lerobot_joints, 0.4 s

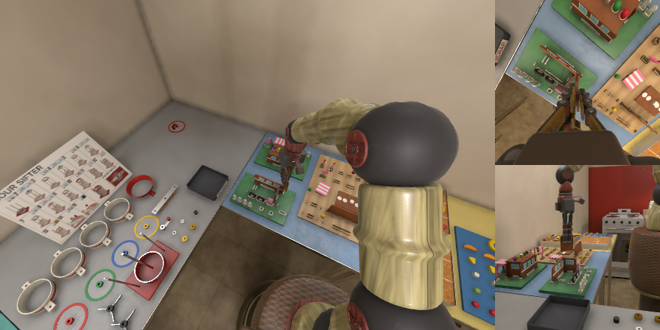R joints -15 11 29 97 0 42 -10, 549 142 188, 0 0 -100, 43 -90 0, 6. Torso joints 273. Base. Camera 49 208 935, 57 12 -81, 21 -98 0
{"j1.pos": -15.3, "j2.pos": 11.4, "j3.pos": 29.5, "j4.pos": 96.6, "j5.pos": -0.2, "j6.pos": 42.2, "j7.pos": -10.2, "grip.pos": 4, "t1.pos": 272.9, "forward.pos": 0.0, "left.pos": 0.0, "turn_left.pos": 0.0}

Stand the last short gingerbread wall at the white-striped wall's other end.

{"j1.pos": -20.9, "j2.pos": 13.8, "j3.pos": 28.0, "j4.pos": 93.1, "j5.pos": 0.0, "j6.pos": 45.0, "j7.pos": 12.6, "grip.pos": 5, "t1.pos": 272.9, "forward.pos": 0.1, "left.pos": 0.0, "turn_left.pos": 0.0}
